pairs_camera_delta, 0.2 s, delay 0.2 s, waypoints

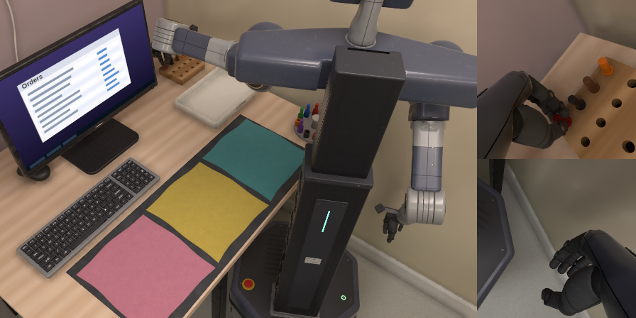R 533 270 1586, -8 85 51, 11 -51 86, 30, tips 15 24 125, 21 69 125, 4 69 125, -12 70 122, -28 72 109. L -288 -381 1758, -4 67 74, 55 63 -54, 2, tips 15 -37 124, 24 -53 126, 6 -55 126, -10 -40 60, -21 -40 55. Base. Camera 1843, 4 -67 -74

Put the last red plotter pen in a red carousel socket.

R: position x=+0 y=+0 z=+0 rotation rx=+0.0 ry=-0.1 rz=+0.1 grip=-1 thumb thumb_x=+0 thumb_y=+0 thumb_z=+0 index index_x=+0 index_y=+0 index_z=+0 middle middle_x=+0 middle_y=+0 middle_z=+1 ring ring_x=+0 ring_y=+1 ring_z=+0 little little_x=+1 little_y=+0 little_z=+0 | L: position x=+2 y=+1 z=-1 grip=-2 thumb thumb_x=+2 thumb_y=-12 thumb_z=-4 index index_x=-2 index_y=+7 index_z=-3 middle middle_x=+0 middle_y=+5 middle_z=-2 ring ring_x=+0 ring_y=-1 ring_z=-2 little little_x=+0 little_y=+0 little_z=-2 | base forward=+0 left=+0 turn_left=+0.0
